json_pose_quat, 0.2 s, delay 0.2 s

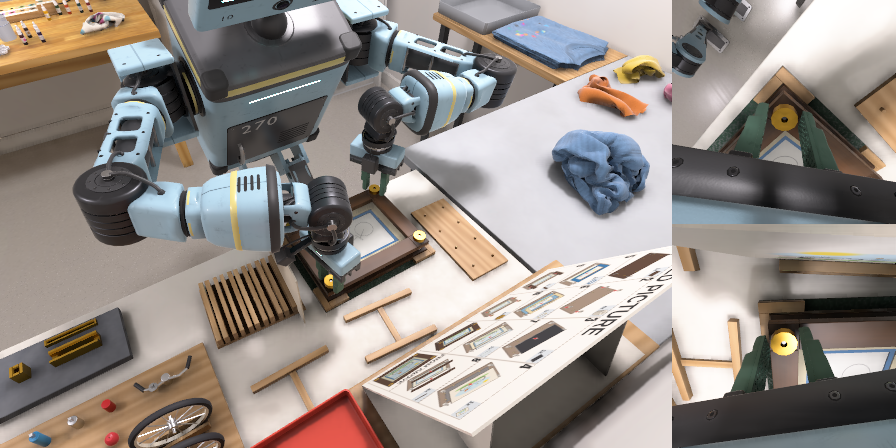R 528 -99 56, -1 0 -100, -98 -19 0, 33. L 359 121 58, 0 0 -100, 87 49 0, 33. Base. Camera 903 -303 706, -57 33 -75, 52 86 -1
{"right": {"position": [0.528, -0.099, 0.056], "rotation": [0.001, 0.773, -0.635, -0.003], "gripper": 0.033}, "left": {"position": [0.359, 0.121, 0.058], "rotation": [0.000, -0.503, -0.864, -0.002], "gripper": 0.033}, "base": [0.000, 0.000, 0.000]}

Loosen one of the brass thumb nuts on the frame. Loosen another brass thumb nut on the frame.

{"right": {"position": [0.529, -0.100, 0.056], "rotation": [-0.001, 0.809, -0.588, -0.004], "gripper": 0.023}, "left": {"rotation": [0.000, -0.450, -0.893, -0.002], "gripper": 0.021}}
